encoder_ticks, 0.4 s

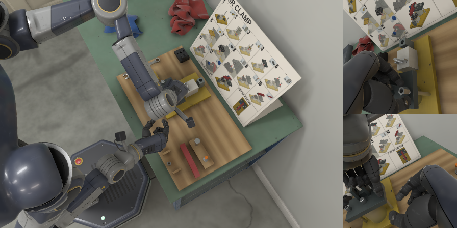R joints -18 -39 0 121 -11 -14 84, 373 -89 139, 50 73 -47, 83 -57 0, 10, tips 15 29 124, 15 64 125, 6 43 74, -10 40 66, -21 39 59. L joints -13 87 -116 73 65 -90 114, 466 -39 121, -10 19 -98, -90 -43 0, 8, tips 15 -30 125, 16 -64 125, 7 -43 74, -10 -40 66, -22 -39 60. Torso joints 695. Base. Camera 267 -411 1049, 16 33 -93, 88 -48 -2
1843,1603,2047,3427,1917,1883,3007,10,15,29,124,15,64,125,6,43,74,-10,40,66,-21,39,59,1895,3037,733,2877,2788,1021,3345,8,15,-30,125,16,-64,125,7,-43,74,-10,-40,66,-22,-39,60,695,0,0,2048

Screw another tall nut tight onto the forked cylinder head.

1844,1604,2046,3423,1916,1886,3008,10,15,30,124,15,64,125,6,43,74,-10,40,65,-21,39,59,1926,3056,705,2948,2744,1084,3294,0,15,-34,124,16,-56,125,6,-43,74,-10,-40,66,-21,-39,60,697,0,0,2048
